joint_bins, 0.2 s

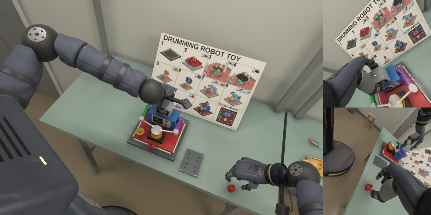R joints 110 89 -120 105 124 -68 -77, 390 -381 867, 0 0 -100, 11 99 0, 21, tips 15 21 124, 15 72 125, 6 44 74, -10 40 66, -21 39 60. L joints 110 7 -109 98 68 -74 99, 534 -55 936, 1 1 -100, -100 -3 -1, 38, tips 15 -20 124, 24 -73 125, 7 -74 124, -10 -43 56, -22 -41 51. Torso joints 617. Base. Camera 65 -207 1591, 56 20 -80, 40 -92 5

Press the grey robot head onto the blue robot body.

123 127 126 127 128 134 123 57 128 128 128 128 128 128 128 128 128 128 128 128 128 128 128 130 129 130 128 130 127 126 61 127 130 129 128 126 128 128 127 128 128 128 128 128 128 128 128 128 128 128
